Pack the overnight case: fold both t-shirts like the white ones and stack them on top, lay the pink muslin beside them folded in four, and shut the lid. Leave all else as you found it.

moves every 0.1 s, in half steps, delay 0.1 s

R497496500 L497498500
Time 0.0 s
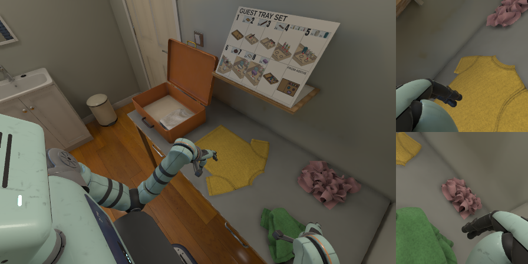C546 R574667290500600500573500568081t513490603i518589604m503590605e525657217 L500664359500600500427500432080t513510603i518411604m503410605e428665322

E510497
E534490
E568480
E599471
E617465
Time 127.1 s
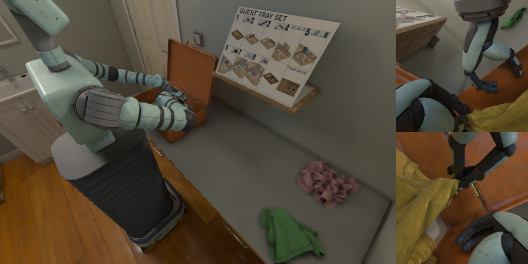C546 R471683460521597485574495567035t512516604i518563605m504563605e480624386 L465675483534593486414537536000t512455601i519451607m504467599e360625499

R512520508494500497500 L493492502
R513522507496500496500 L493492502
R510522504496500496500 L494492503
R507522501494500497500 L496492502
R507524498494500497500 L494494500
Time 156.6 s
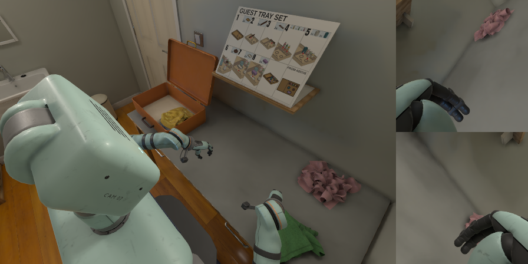C546 R560678323509599511561486578030t512518604i517560605m503560605e526668234 L497675381512599505408513463029t513482604i518440605m503440605e398647378

hold
hold
L500498497
R503500497
R514504488496496499500e500500497
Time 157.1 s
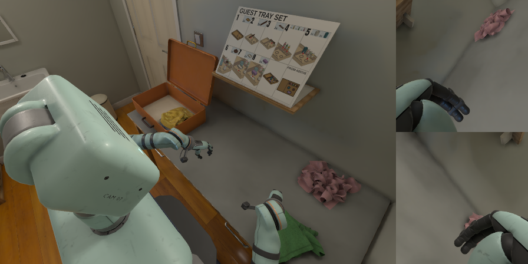C546 R560678323509599511561486578030t512518604i517560605m503560605e524669235 L497675381512599505408513463029t513482604i518440605m503440605e398647378

R538512470489488498500e500500492
R564518448486480495500e504498484
R583522427484472494500e503498479
R592520411487468491500e503498476
R589514405491468489500e502496474
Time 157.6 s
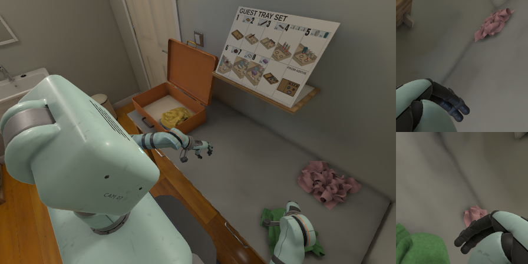C546 R579683307513599501542493590030t512518604i517560605m503560605e525668231 L497675381512599505408513462029t513482604i518440605m503440605e398647378

R579506410495472485500e502496477
R562500424499478486500e501496482
R540498447499486489500e499498489
R517496475e500500494
R504496493500500497500
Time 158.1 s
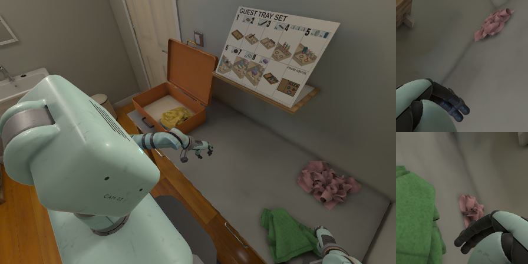C546 R593684290522598503525491596030t512518604i517560605m503560605e525668226 L497675381512599505408513463029t513482604i518440605m503440605e398647378

R499498499
R497498500
hold
hold
L510498480500506500500
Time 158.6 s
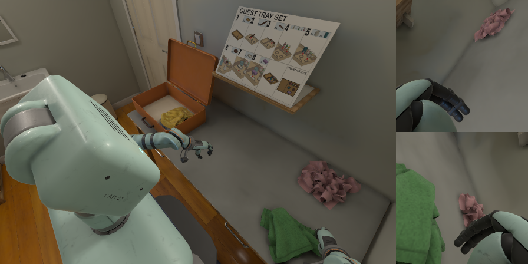C546 R593684290522597503525491596030t512518604i517560605m503560605e525668226 L497675381512599505408513462029t513482604i518440605m503440605e398647378

L522498461500514500500t500499500
L536498443500520503500
L543498429500524503500i500499500
L547498424500528503500t500496500i500502500m500502500
L546500423500528503500t500499500i500501500m500501500
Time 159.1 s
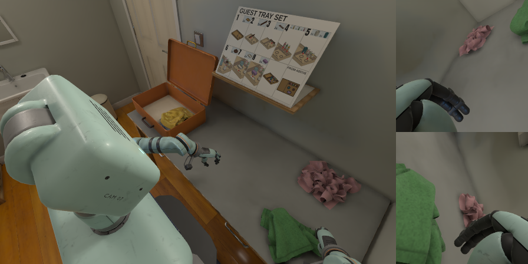C546 R594684290522597503526491596030t512518604i517560605m503560605e525668226 L506675367511599503403512478029t513481605i518439605m503440605e407650378

L546502423500528503500t500496499i500503500m500502500
L547502424499528501500t500501500i500499500m500501500
L546502426499528501500i500501500
L547502424499526501500t500501500i500499500
L547502424499526504500i500501500
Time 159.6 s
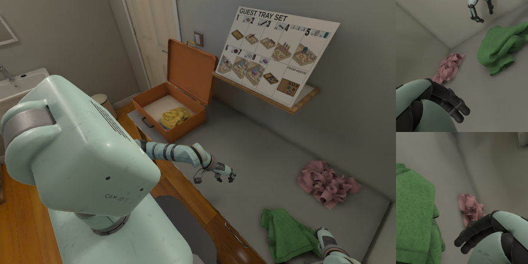C546 R594684290522597503526491596030t512518604i517560605m503560605e525668226 L520677346509600501401509505025t513480604i518441605m503442605e425654376

L546502426499528504500
L547502424500526503500
L549504423500524503500
L547504421500522503500
L546504420500522503500
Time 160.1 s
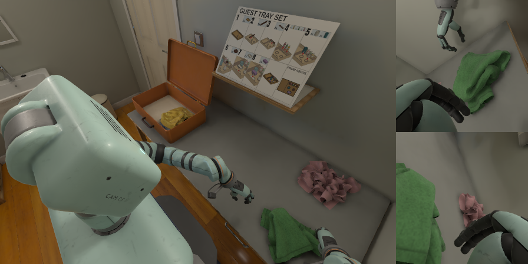C546 R594684290522597503526491596030t512518604i517560605m503560605e525668226 L535679323505600500405504530025t513479604i518442605m503442605e450654368

L547506421500522503500
L549510423501520501500
L548512427501520501500
L546514431500520503500
L544522437500518503500
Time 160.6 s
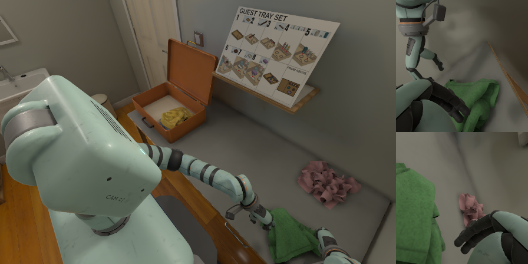C546 R594684290522597503526491596030t512518604i517560605m503560605e525668226 L548682302501600500413501549025t513479604i518442605m503442605e469649356

L539530446500512500500e549472464
L529534462500506500500e540468480
L519530479e526476489
L507516493e513490495
Le503498500
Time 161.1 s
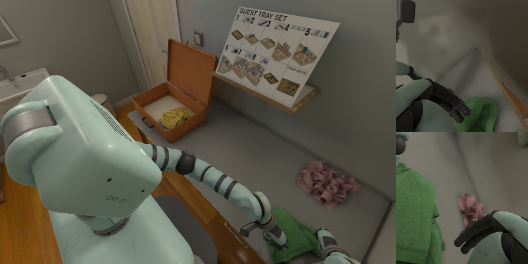C546 R594684290522597503526491596030t512518604i517560605m503560605e525668226 L556691293500600501416499554025t513479604i518442605m503442605e478643350

hold
hold
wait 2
L499498501
L497498503
hold
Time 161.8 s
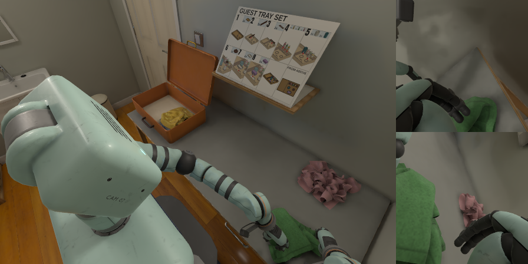C546 R594684290522597503526491596030t512518604i517560605m503560605e525668226 L556691293500600501416500554025t513479604i518442605m503442605e478643350

hold
hold
R496504507499494501500 L497502497499504499500e504494501
R495514514497486506500 L497508494499508499500e507490504
R495524520496480510500 L497514494500510500500e510488501
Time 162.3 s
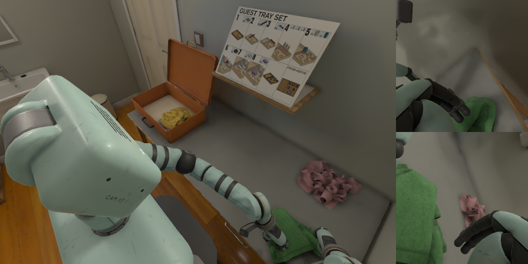C546 R593685291521598503522492597030t512518604i517560605m503560605e526668226 L556692293500600500417500556025t513479604i518442605m503442605e478643350

R495530523495476512500 L497520494500514500500e511488499
R495532520493476510500 L500522494500514500500e513484498
R494536516493478510500 L498524496500512500500e515482498
R493538510495486509500 L497528497e514484497
R493536507497492506500 L499528499e512488492
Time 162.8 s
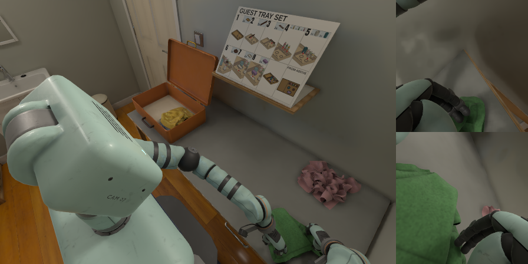C546 R592695296510599501502499600030t512518604i517560605m503560605e533665229 L556698291500600500424500565025t513479604i518442605m503442605e482639350

R496528504499496504500 L499522499e509492490
R497520500499496504500 L499516499e507494493
R497508500499498501500 Le504496496
L499500501
hold
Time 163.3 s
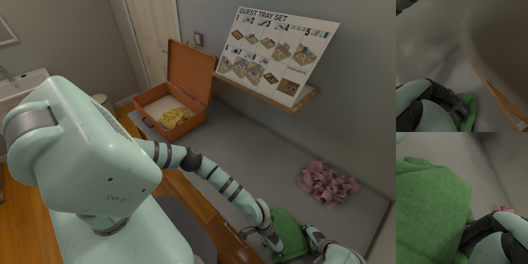C546 R592701297507600500499500600030t512518604i517560605m503560605e534665231 L556704291500600500424500565025t513479604i518442605m503442605e484637349

R497498500
hold
Ri501501500
hold
R496498502
hold
hold
Ri500501500
hold
hold
Ri499500501
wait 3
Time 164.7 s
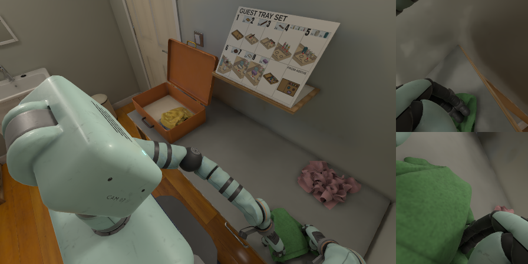C546 R592702297507600500499500600030t512518604i518560605m503560605e533665232 L556704291500600500424500565025t513479604i518442605m503442605e484637349

Ri500501500
hold
hold
Ri501501499
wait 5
Ri500501501
hold
L497498500
L497502500
L497504500
Rm501501500
Ri499500500
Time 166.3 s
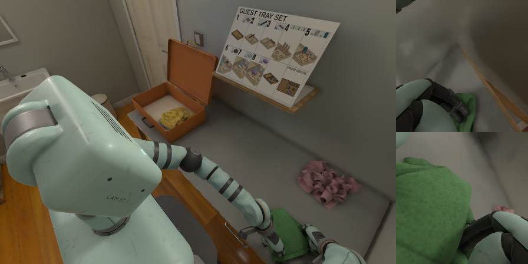C546 R592702297507600500499500600030t512518604i518561606m503560605e533665232 L556704291500600500424500565024t513479604i518442605m503442605e484637348

hold
L497500500
Rm499500500 L499500499t500491498i500505499m500503499
Ri501500500 Lt500500501i500501500m500501500
L499500499t500497501i500503501m500504501
L499498499t500499501i500503501
L499498499t500496500i500504500m500504500
